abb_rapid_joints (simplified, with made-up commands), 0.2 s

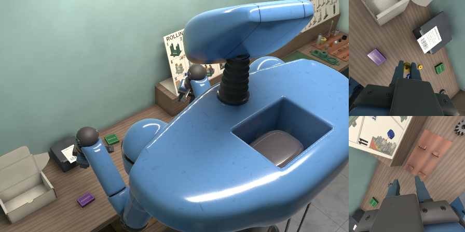R joints 13 19 117 0 -112 38, 556 -324 171, 38 -9 -92, -73 -64 -24, 42. L joints 1 12 119 0 -110 46, 538 221 139, 37 1 -93, 68 -68 27, 19. Torso joints 696. Base. Camera -399 547 1224, 57 -48 -67, -64 -77 1
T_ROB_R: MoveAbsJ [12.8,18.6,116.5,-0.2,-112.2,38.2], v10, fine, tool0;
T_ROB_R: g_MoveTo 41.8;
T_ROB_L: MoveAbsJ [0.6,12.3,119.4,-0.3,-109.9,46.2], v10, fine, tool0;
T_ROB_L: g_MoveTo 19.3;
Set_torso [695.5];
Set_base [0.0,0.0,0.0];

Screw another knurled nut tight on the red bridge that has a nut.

T_ROB_R: MoveAbsJ [7.0,18.1,116.6,0.3,-112.2,34.8], v300, fine, tool0;
T_ROB_L: g_MoveTo 0.5;
